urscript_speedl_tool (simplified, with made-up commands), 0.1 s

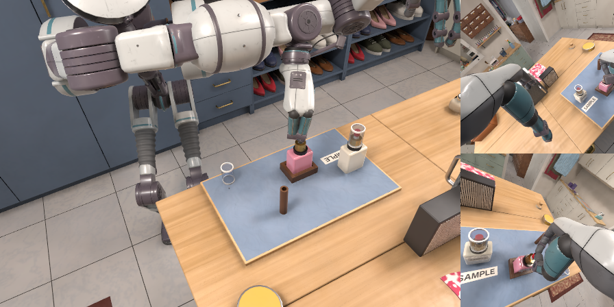R 119 584 646, 0 100 -1, -19 -2 -98, 0, tips 24 48 134, 28 66 136, 8 54 92. L 395 372 745, 0 100 0, -13 0 99, 119, tips 21 14 152, 30 -130 154, 6 -130 154. Camera 1606, -6 70 71, 100 8 0

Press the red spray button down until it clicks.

right: speedl(in_tool([0.002, -0.001, 0.039, 0.00, 0.00, 0.00]), a=5)
right: rq_move(255)
right: set_thumb([0.000, 0.000, 0.000])
right: set_index([0.000, 0.000, 0.000])
right: set_middle([0.005, 0.000, -0.016])
left: speedl(in_tool([0.000, 0.000, 0.000, 0.00, 0.00, 0.00]), a=5)
left: rq_move(0)
left: set_thumb([0.000, 0.000, 0.000])
left: set_index([0.000, 0.000, 0.000])
left: set_middle([0.000, 0.000, 0.000])
